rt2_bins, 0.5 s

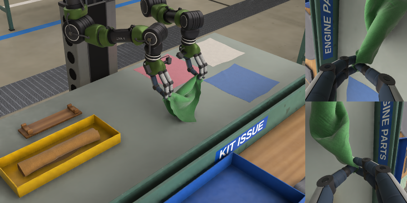R 497 -108 961, 55 1 -83, 83 2 55, 0, tips 0 -7 146, 12 2 146, -12 4 148. L 495 103 962, 56 1 -83, -83 -1 -56, 0, tips 0 6 146, 12 -5 146, -12 -4 147. Base. Camera 1316 -1024 1724, -58 60 -54, 71 70 2

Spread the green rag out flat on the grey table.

0 129 119 163 128 104 128 255 128 128 128 128 128 128 128 128 128 132 121 161 128 105 128 254 128 128 128 128 128 128 128 128 128 128 128 128
